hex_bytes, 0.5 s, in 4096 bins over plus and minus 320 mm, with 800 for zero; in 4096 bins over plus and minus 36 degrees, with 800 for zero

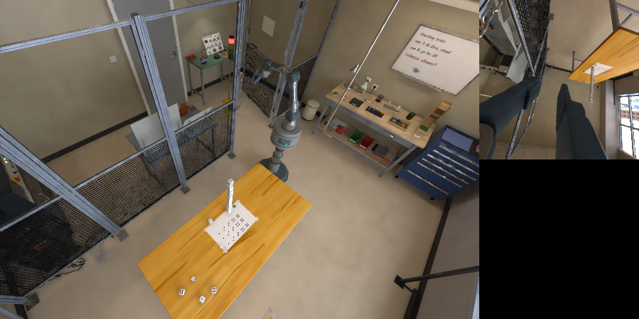R 256 1215 2005, -53 57 -63, 73 -6 -68, 32. Base. Camera 1926, 6 79 61, 100 -8 0

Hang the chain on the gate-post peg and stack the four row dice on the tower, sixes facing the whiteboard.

84A915AAA4E4A1571485A800800800
